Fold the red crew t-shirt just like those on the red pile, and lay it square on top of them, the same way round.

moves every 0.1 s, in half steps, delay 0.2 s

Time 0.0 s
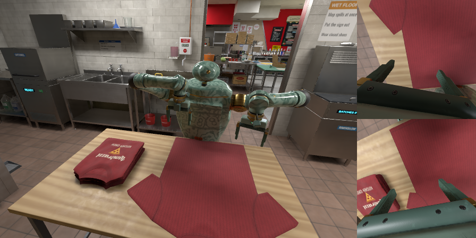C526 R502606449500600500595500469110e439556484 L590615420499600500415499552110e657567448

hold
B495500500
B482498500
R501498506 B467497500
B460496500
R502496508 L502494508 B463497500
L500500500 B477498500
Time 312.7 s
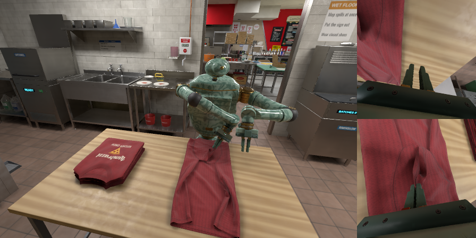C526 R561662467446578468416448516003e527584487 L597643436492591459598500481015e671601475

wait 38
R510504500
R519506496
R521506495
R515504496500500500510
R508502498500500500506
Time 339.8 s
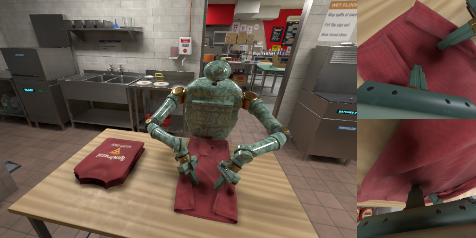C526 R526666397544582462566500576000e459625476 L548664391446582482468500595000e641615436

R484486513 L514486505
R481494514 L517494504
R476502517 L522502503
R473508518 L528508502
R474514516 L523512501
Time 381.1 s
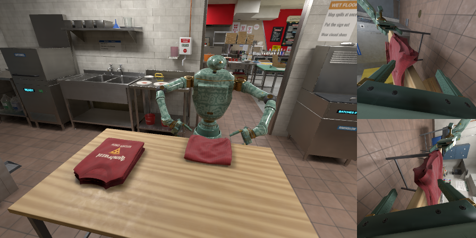C526 R521672520579544459546412493106e463603598 L604671504410543495544589487105e685606557

R527500492e513498485 L472500502
R534500489 L462500503
R538500490 L456500504
R540500491 L452500506
R541500489 L453498504
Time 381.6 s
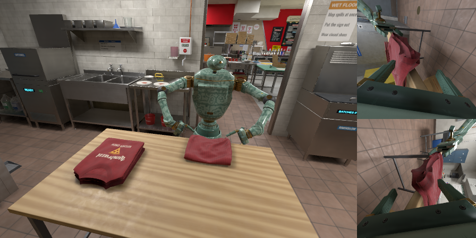C526 R527673517580544459548412499106e467603593 L597672504411544492545588483105e682607555

R537500489 L458498505e477500487
R530498491 L467498506e481498489
R518498495 L479498505e489500495
L493498503e497500498
Le498502499
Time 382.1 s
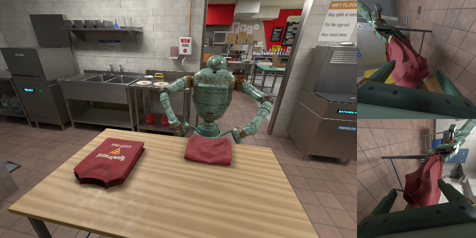C526 R536674515580544459548412499106e471604589 L586672505411544493545588483105e677608552

hold
hold
R501496503501500498489 L499496502499502502490
R500490500501500496479 L500492500501502503480
R500488500501498496500 L500488500502502504500
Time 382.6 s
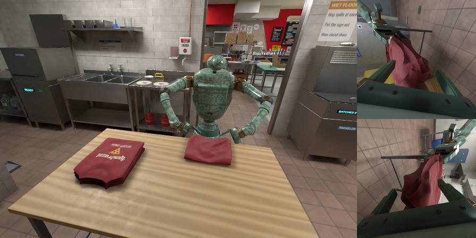C526 R537674514580544459548412499106e471604589 L585672505411544493545588483105e676608552

R500490500501498496490 L500488500502500504490
R500490500501498496500 L500490500502500504500
R500490500501498496490 L500492500502502504489
R500490500501498496500 L500490500502502504500
R500492500501498496490 L500492500502502504490
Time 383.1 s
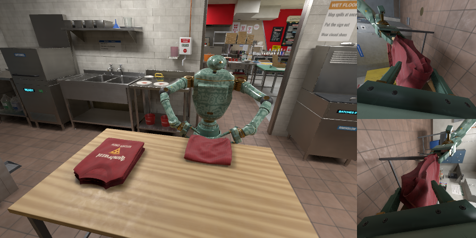C526 R537671514582541460545410499075e471604589 L585670505409542494542589484075e676608552

R500494500501498496500 L500492500502502504500
R500494500501498496491 L500494500502502504492
R500494500502500497500 L500494500502500504500
R500494500503500495490 L500494500505500503490
R500494500503500495492 L501494498508500503490
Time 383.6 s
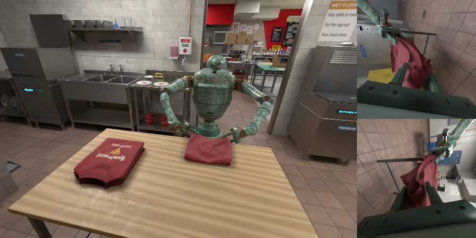C526 R537670514584538462541409499046e471604588 L585668505408538497538591485046e676608552

R498496499505500496491 L501496498508500503490
R498496499506500495490 L501496498506500502490
R498496499506500495493 L501496498506500502494
R497498501506502495500 L501496498508498503500
R497498501505502496490 L502498501508498503490
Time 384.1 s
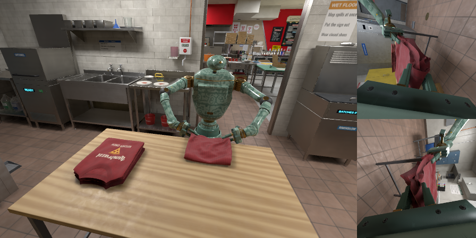C526 R537669513586536463537407495027e472604588 L585667504407536499536593490026e675608552

R500498500505500496500 L502498501506500502490
R500498500505500496495 L500498500506500502495
R500498500505500496500 L500498500504498501500
R499498502504502498495 L502500501504498501495
R502498501503502499495 L502500501504498501495
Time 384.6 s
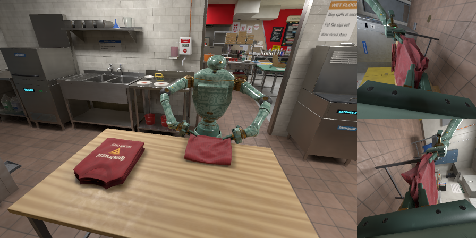C526 R537668513587534465533406490010e473605587 L585667504406534500534594496009e674609552

R500500500503502499500
hold
L500500500501500498500
R499498502
hold
